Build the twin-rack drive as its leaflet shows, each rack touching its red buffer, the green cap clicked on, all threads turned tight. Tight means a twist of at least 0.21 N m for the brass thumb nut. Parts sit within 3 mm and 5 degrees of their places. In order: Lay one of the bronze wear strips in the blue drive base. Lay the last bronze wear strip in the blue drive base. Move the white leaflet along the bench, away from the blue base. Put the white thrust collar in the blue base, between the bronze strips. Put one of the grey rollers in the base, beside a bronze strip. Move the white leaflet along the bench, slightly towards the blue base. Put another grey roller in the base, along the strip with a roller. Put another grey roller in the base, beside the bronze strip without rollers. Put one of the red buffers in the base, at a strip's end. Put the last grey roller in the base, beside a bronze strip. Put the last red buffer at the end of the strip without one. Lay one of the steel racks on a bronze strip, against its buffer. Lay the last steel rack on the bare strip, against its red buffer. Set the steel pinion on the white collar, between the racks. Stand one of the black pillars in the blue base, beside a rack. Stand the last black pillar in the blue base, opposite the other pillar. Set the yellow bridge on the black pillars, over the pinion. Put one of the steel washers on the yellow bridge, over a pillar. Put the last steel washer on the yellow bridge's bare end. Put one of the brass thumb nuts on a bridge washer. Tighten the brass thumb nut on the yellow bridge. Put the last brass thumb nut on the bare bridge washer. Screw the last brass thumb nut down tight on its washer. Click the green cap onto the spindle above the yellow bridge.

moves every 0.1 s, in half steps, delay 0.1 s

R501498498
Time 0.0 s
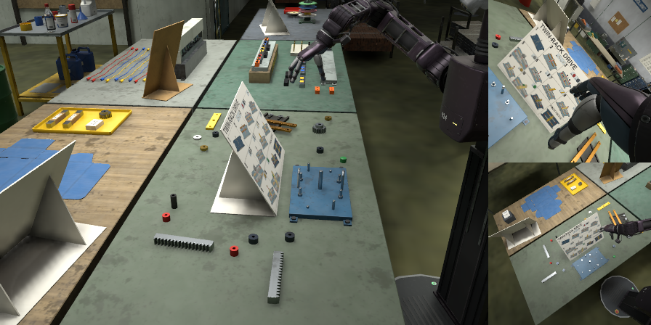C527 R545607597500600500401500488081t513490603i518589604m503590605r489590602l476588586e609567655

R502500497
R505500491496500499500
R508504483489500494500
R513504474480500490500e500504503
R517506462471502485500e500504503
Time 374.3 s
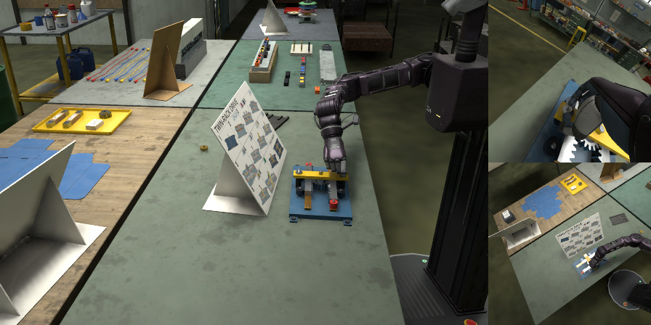C527 R569667549524597497486500401009t514524591i515552592m506538553r492536547l482535543e586629634

Rt499494500i499506500
Rt500493500i499510500m500499504r500499503l500500502
Rt500496500m500498506l500499502
Rm500499506r500499506l500498505
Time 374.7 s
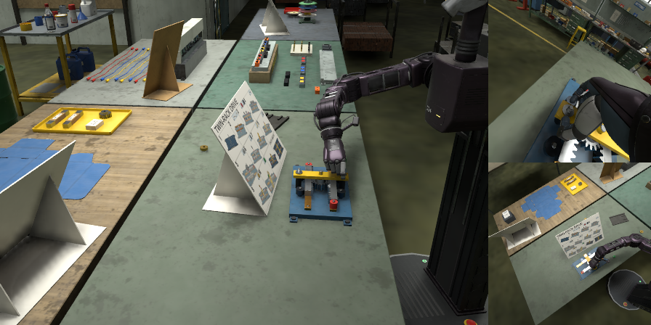C527 R569668549524597497486500401020t513516591i514562592m506537556r492535549l482534544e586629634

Rm500500505r500499503l500499503
Rm500500504
R503500500r500500502l501500501
hold
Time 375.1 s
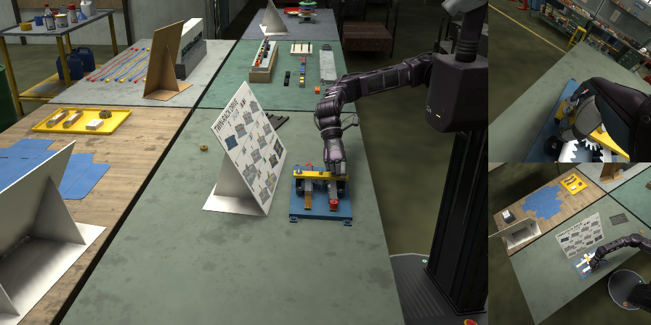C527 R569668549524597497486500401021t514516591i514563592m506536562r492534552l482533547e586629634

Rl500500501
Rr500500502l500500501
R501496498l500500501
R503490500501500506500l500500501
R504478498501500511500l500500501
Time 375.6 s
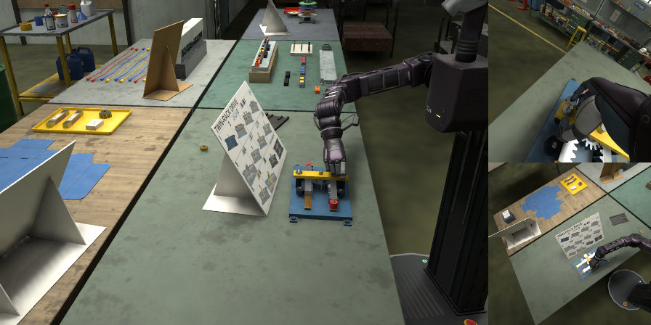C527 R569667549523597497486500401021t514516591i514563592m506536562r492534555l482533549e586629635

R506466499502500520500
R507458498503500525500e493454509
R507456498505500527500
R504460498503500522500
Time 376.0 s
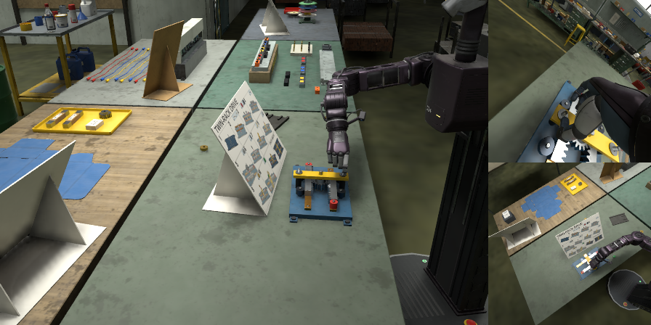C527 R569660549507600499485500401021t514516591i514563592m506536562r492534555l482533550e584621636

R504472498502500517500
R503484500
hold
hold
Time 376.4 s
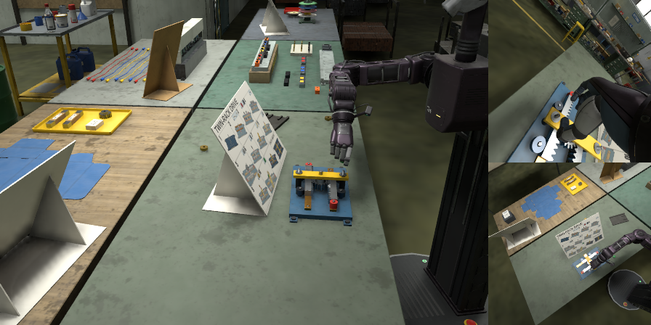C527 R569656549500600500485500401021t514516591i514563592m506536562r492534555l482533550e584617637

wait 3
R504500498
hold
R503500500
R503500500
hold
hold
Ri500501501m500500501
Rt500496506i500506507m499501510
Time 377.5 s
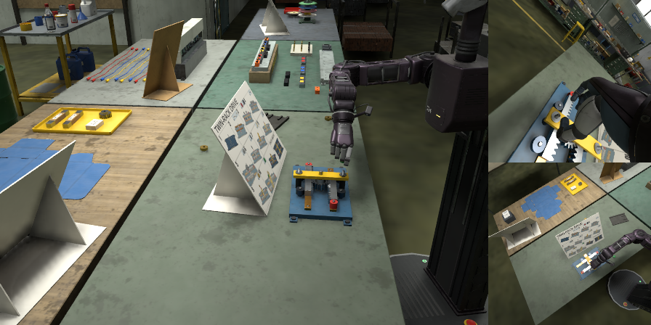C527 R569656549500600500485500401021t514516591i514563592m506536562r492534555l482533550e584618637

Rt501487512i502516512m498509527
Rt500478511i504520510m499533538
Rt501479506i506517504m500550530
Rt499487501m502537514
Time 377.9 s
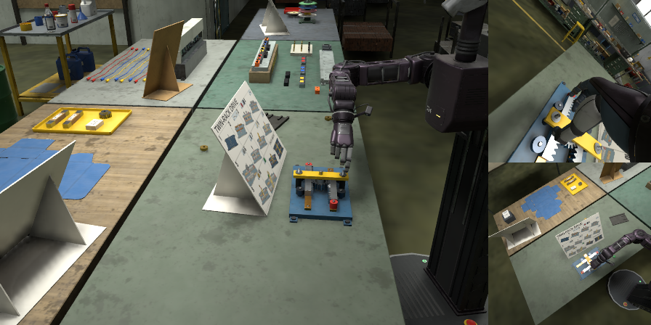C527 R569656549500600500485500401069t514495604i517586605m504567603r492534555l482533550e584618637

Rm502521501
Rm501509500
hold
B498497500
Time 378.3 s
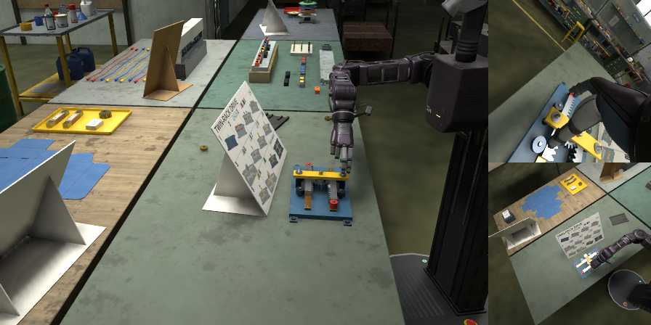C527 R569656549500600500485500401081t513490603i520589604m506588605r492534555l482533550e584618637

B494490500
B487479500
B480467500
B474458500
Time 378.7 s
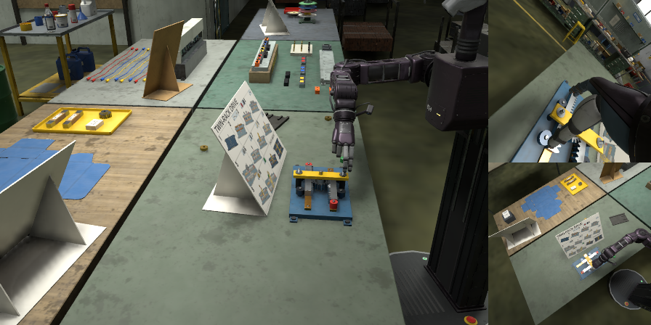C527 R573657556500600500486500401081t513490603i520589604m506590606r492534555l482533550e588617646

B470451499
B468447499
B467445500
B467445500
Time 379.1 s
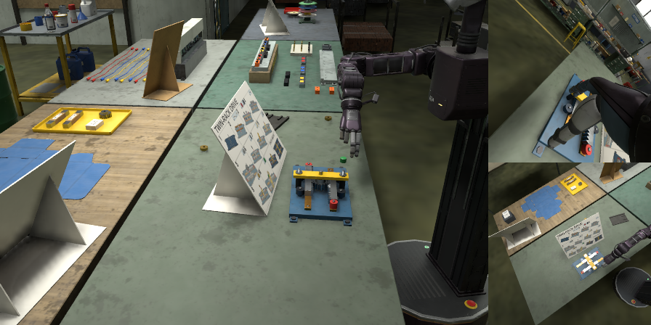C527 R583656580500600500485500401081t513490603i520589604m506590606r492534555l482533550e598617669

B469450500
B472455500
B477463500
B483472500
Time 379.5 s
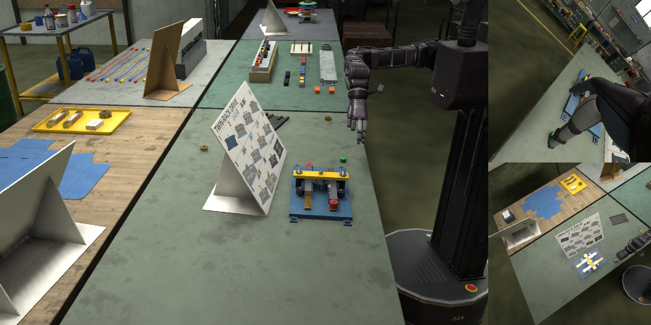C527 R593656602500600500485500401081t513490603i520589604m506590606r492534555l482533550e608618689

B490484500
hold
hold
hold
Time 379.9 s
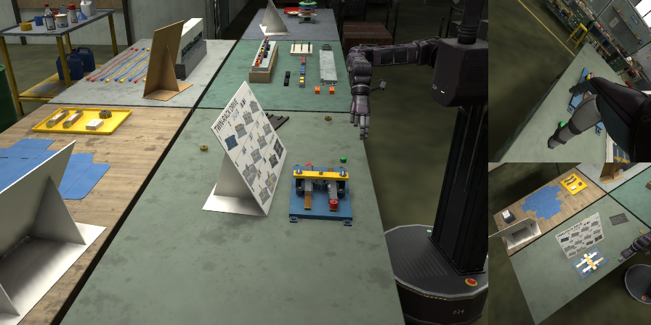C527 R595656606500600500485500401081t513490603i520589604m506590606r492534555l482533550e610618694

hold
hold
hold
hold
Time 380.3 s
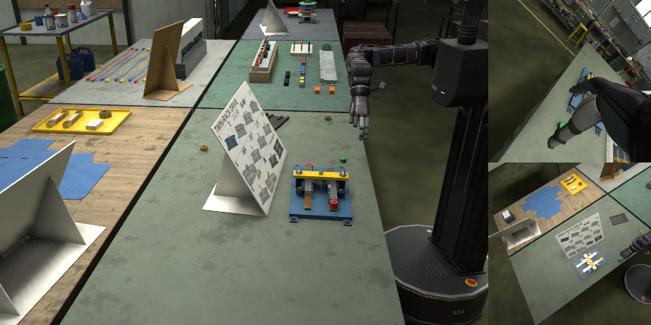C527 R595656606500600500485500401081t513490603i520589604m506590606r492534555l482533550e610618694

R501500511t499503501i500497501m500496500
R499500530500502500500t499511501i500489501m500488500
R494498562500506500500i500487501
R490498587500508500500t500512500i500490500m500489500
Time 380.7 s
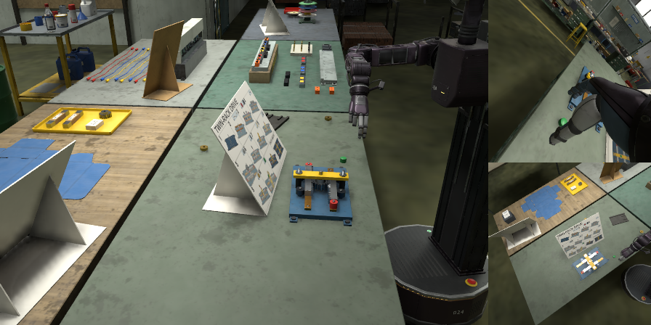C527 R594656611500600500484500401067t513499605i520578606m506580606r492534555l482533550e609618700

R488498613500508500500t500510500i500491500m500489500
R487500627500510500500t500501500i500501500m500499500e515500624
R487500633501510498500t500506500i500497500m500497499r500500499e523498620
R486500634501510498500t500504500m500495500r500499500e532498617
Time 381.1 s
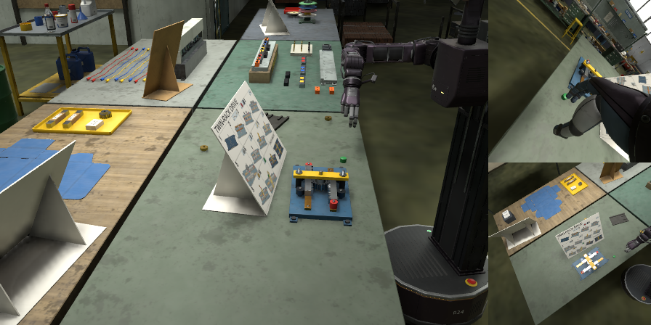C527 R591656635500600499477499403054t513506605i520573606m506573606r492534555l482533550e612618723

R486498634501510498500t500503500i500498500m500495500
R486500634503510500500t500503500i500497500m500497500r500500501
R486500634503510500500
R486500634502510501500i500497500
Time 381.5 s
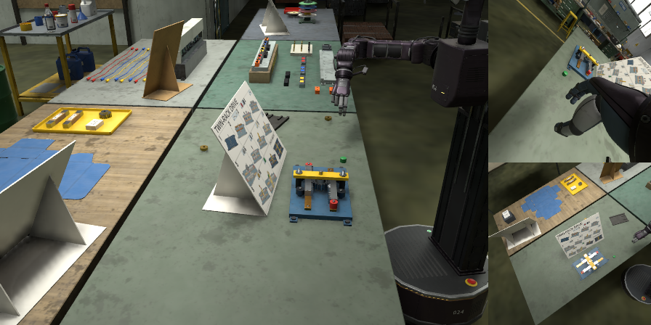C527 R588656662500600500470500404045t513511605i520569606m506568605r492534556l482533550e621619745

R484500633500512500500t500503500i500500499m500497500r500500499
R486502631501512498500t500507499i500498499m500495499r500500498l501500499e569494580
R487512620501510498500t500499500i500499500m499500500r499500500l501500500
R490528599501506498500m500502500r500500501
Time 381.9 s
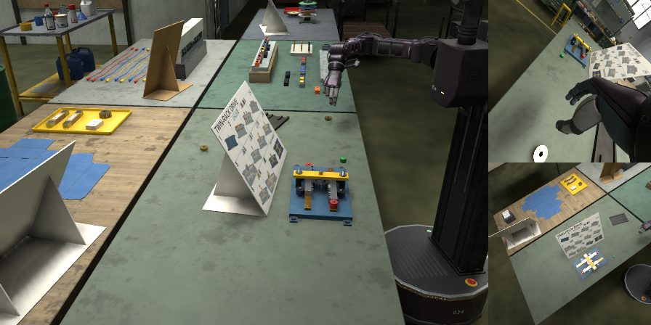C527 R585657688500600499463499407038t513515604i520567605m505565605r492534555l482533549e634619760

R492554568503504500500t500496500r500500501l500500501
R495568539502504501500
R498562516
R501546506
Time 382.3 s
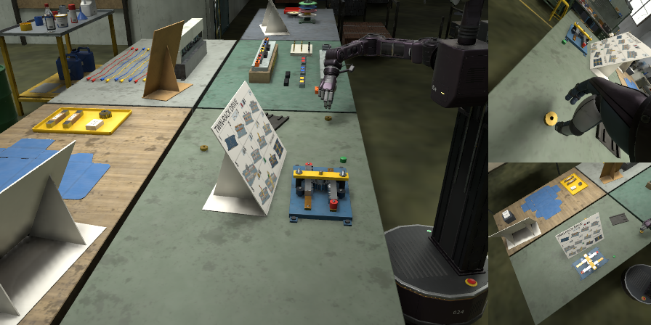C527 R583669698500600500461500408043t512511604i520567606m505567605r492534556l482533550e640623765

R501524498
hold
hold
hold
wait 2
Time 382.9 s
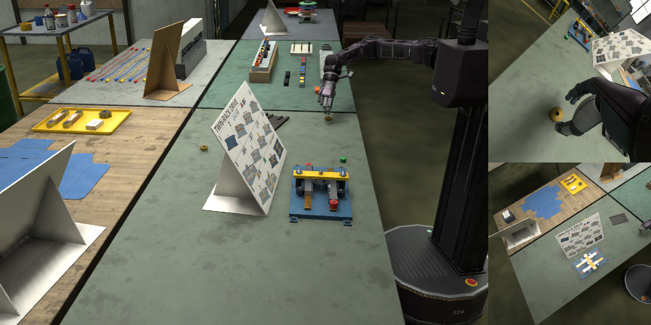C527 R583672699500600500461500408043t512511604i520567606m505567605r492534556l482533550e640624765

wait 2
R502506497
R501516496501500498500
R501528496
R501534498t500506500i500495500m500495500
R501532498
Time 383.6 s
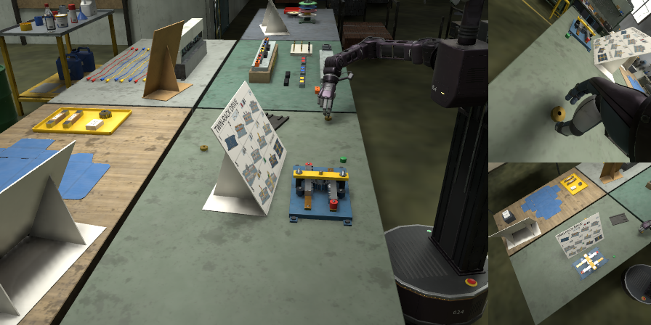C527 R583676698500600500461500408043t512511604i520567606m505567605r492534556l482533550e639626764

R501524498t500505500i500494500m500495500
R501514498t500504500i500494500m500495500
Rt500504500i500494500m500495500
Rt500504500i500494500m500495500
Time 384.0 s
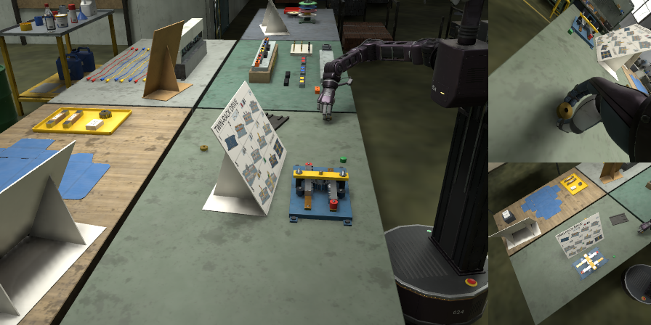C527 R583680698500600500461500408029t513518604i520559606m505560605r492534556l482533550e639628764

Rt500504500m500495500
Rt500499500i500499499m500495500
Rt501506499i500495499m500498499
Rt502517495i499491497m500494497r500500498l500500498
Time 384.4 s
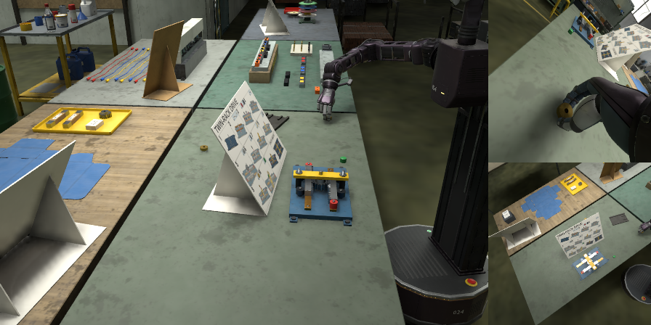C527 R583680698500600500461500408025t512518605i520556605m505555606r492534556l482533550e639628764

Rt502522493i499490497m499493496
Rt502520494r500500497l501500498
R502492497t501520494i498489497m499491497l501501498
R502480497r500500498
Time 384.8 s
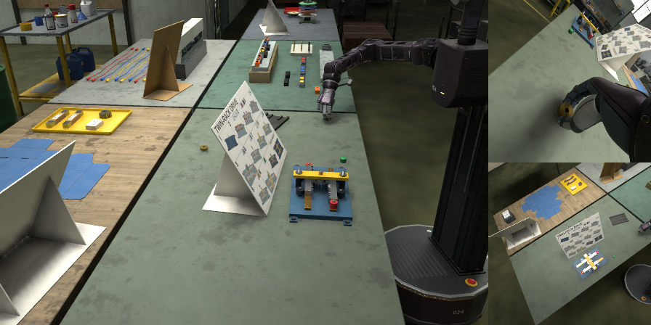C527 R583680698500600500461500408022t513521604i520555605m505556605r492534553l482533548e639628764

R501454498t502520494i498488497r500500498l500500498
R500426497m500490496r500500498l500500498e501466506
R495406493500494500500r500500498
R487402484500488500500t502523493i498488496r500500498l500500498
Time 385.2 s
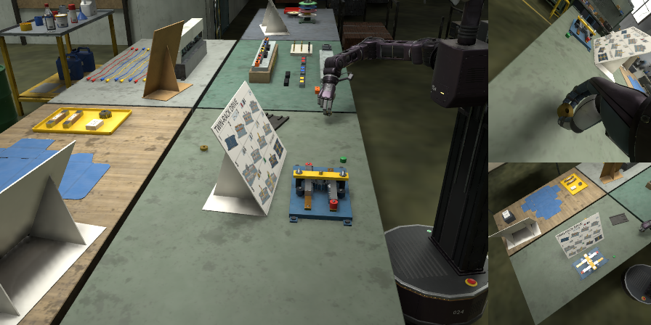C527 R583670698500600500461500408021t512521604i520555606m505555605r492534551l482534545e639622764

R475420470500476500500t503525491i498487495m500489495r500500498
R461448456500464500500t503526490i498486495m500488495r500501498l500501498
R452472447500458500500
R451488446500458500500
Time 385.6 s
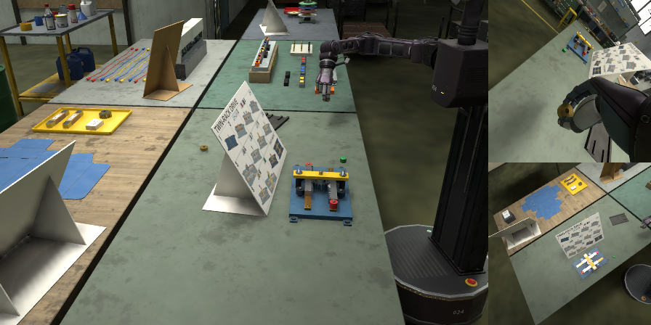C527 R577656692500600500479500402021t512521604i519555605m505555605r492534548l482534543e629620755

R461496456500464500500r500501499e448490434
R475498470500476500500e468486454
R487498484500486503500e483490474
R496498492e493498489
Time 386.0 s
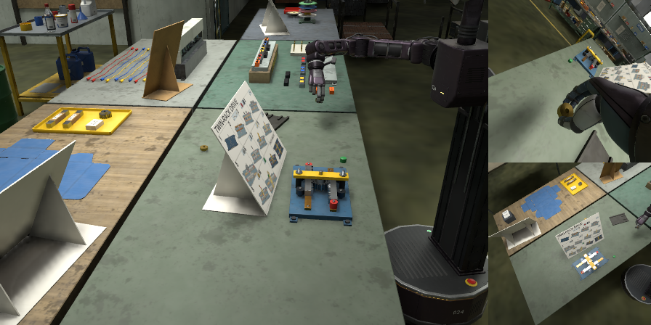C527 R570655685501600500500500400021t512521604i519555605m505555605r492535547l482535543e621618744

Re498496499
hold
hold
hold
